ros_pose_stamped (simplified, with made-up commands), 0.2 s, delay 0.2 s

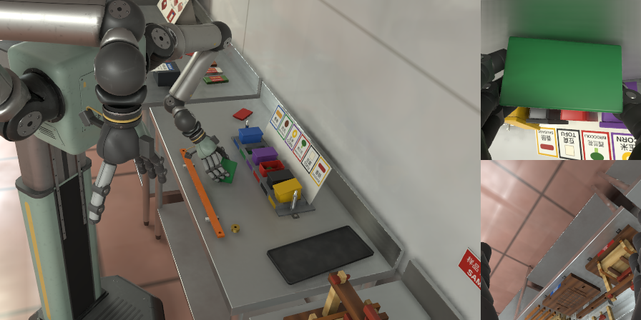R 455 -309 549, 0 0 -100, 0 100 0, 126, tips 0 -75 145, 23 74 147, 0 74 147, -23 74 147. L 238 464 38, 64 23 -73, -33 95 1, 81, tips 0 51 145, 23 -49 147, 0 -47 147, -23 -47 147. Base. Camera 901 -799 1101, -35 73 -58, 86 50 11
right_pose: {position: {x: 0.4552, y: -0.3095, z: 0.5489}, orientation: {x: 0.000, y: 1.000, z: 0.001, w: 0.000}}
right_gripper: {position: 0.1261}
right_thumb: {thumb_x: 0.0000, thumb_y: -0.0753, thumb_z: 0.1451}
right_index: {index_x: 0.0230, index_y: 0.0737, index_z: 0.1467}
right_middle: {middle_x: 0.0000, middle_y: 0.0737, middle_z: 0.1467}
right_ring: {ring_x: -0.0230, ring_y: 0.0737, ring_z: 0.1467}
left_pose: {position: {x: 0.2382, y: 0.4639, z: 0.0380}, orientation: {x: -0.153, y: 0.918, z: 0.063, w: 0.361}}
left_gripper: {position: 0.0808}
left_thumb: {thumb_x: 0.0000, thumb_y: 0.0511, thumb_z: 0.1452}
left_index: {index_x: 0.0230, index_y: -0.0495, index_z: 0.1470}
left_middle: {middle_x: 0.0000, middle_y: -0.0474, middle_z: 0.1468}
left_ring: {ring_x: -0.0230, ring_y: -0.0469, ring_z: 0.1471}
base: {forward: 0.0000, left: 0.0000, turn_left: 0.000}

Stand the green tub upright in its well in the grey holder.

right_pose: {position: {x: 0.4555, y: -0.3092, z: 0.5489}, orientation: {x: 0.000, y: 1.000, z: 0.001, w: 0.001}}
right_index: {index_x: 0.0230, index_y: 0.0736, index_z: 0.1468}
right_middle: {middle_x: 0.0000, middle_y: 0.0736, middle_z: 0.1468}
right_ring: {ring_x: -0.0230, ring_y: 0.0736, ring_z: 0.1468}
left_pose: {position: {x: 0.2406, y: 0.4649, z: 0.0518}, orientation: {x: -0.135, y: 0.937, z: 0.061, w: 0.317}}
left_gripper: {position: 0.0658}
left_thumb: {thumb_x: 0.0000, thumb_y: 0.0382, thumb_z: 0.1455}
left_index: {index_x: 0.0230, index_y: -0.0397, index_z: 0.1470}
left_middle: {middle_x: 0.0000, middle_y: -0.0377, middle_z: 0.1467}
left_ring: {ring_x: -0.0230, ring_y: -0.0368, ring_z: 0.1469}
